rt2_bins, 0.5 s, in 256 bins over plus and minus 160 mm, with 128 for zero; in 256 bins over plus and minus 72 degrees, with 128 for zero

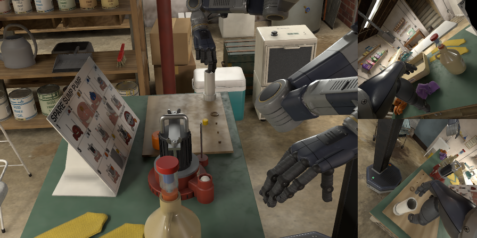R 302 -504 152, 1 1 -100, -1 100 1, 59, tips 15 10 124, 23 84 126, 6 84 126, -10 40 66, -21 39 60. L 389 426 312, 26 8 -96, -96 1 -26, 96, tips 15 12 123, 21 -106 124, 4 -106 125, -13 -107 122, -28 -104 102. Base. Camera 670 916 789, -14 -85 -51, -98 19 -5

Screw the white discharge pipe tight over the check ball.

0 127 129 115 127 129 128 97 128 128 128 128 128 128 128 128 128 128 128 128 128 128 128 128 128 128 128 128 128 0 128 128 128 128 128 128 128 128 128 128 128 128 128 128 128 128 128 128
